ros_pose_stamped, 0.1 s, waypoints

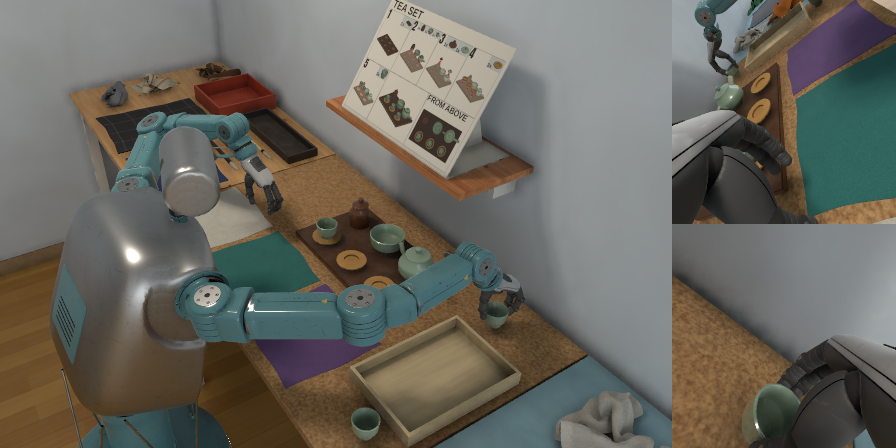R 774 -454 51, 0 0 -100, 98 -17 0, 48, tips 15 12 125, 21 75 125, 4 75 125. L 479 159 107, 0 1 -100, -34 94 1, 55, tips 15 -12 124, 21 -82 126, 4 -83 125. Base. Camera -155 -1162 1098, 45 67 -59, 84 -55 1
right_pose: {position: {x: 0.7741, y: -0.4545, z: 0.0511}, orientation: {x: -0.766, y: -0.643, z: -0.001, w: 0.000}}
right_gripper: {position: 0.0482}
right_thumb: {thumb_x: 0.0154, thumb_y: 0.0116, thumb_z: 0.1245}
right_index: {index_x: 0.0209, index_y: 0.0749, index_z: 0.1254}
right_middle: {middle_x: 0.0039, middle_y: 0.0747, middle_z: 0.1255}
left_pose: {position: {x: 0.4790, y: 0.1591, z: 0.1069}, orientation: {x: 0.174, y: -0.985, z: -0.004, w: 0.001}}
left_gripper: {position: 0.0549}
left_thumb: {thumb_x: 0.0152, thumb_y: -0.0123, thumb_z: 0.1242}
left_index: {index_x: 0.0212, index_y: -0.0818, index_z: 0.1257}
left_middle: {middle_x: 0.0044, middle_y: -0.0825, middle_z: 0.1253}
base: {forward: 0.0000, left: 0.0000, turn_left: 0.000}

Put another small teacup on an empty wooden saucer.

right_pose: {position: {x: 0.7601, y: -0.4483, z: 0.0846}, orientation: {x: -0.766, y: -0.643, z: -0.001, w: 0.000}}
right_gripper: {position: 0.0340}
right_thumb: {thumb_x: 0.0161, thumb_y: 0.0246, thumb_z: 0.1234}
right_index: {index_x: 0.0204, index_y: 0.0665, index_z: 0.1241}
right_middle: {middle_x: 0.0042, middle_y: 0.0705, middle_z: 0.1244}
left_pose: {position: {x: 0.4789, y: 0.1587, z: 0.1070}, orientation: {x: 0.174, y: -0.985, z: -0.004, w: 0.001}}
left_gripper: {position: 0.0550}
left_thumb: {thumb_x: 0.0152, thumb_y: -0.0119, thumb_z: 0.1242}
left_index: {index_x: 0.0212, index_y: -0.0816, index_z: 0.1257}
left_middle: {middle_x: 0.0044, middle_y: -0.0823, middle_z: 0.1253}
base: {forward: 0.0001, left: -0.0001, turn_left: 0.000}
